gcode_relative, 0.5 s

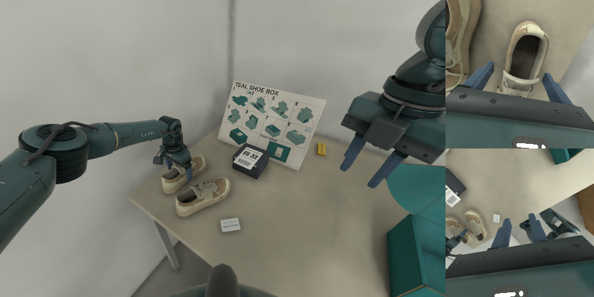R 332 -237 336, 1 1 -100, -81 -58 -1, 36. L 609 168 44, 0 -1 -100, 59 81 -1, 97. Base. Head 0 39. Camera 115 0 562, 78 0 -63, 0 -100 0

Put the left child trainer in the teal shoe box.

T2 G91 G1 X-0.1 Y-0.2 Z-0.3 A0.0 B0.0 C0.0 S46.1
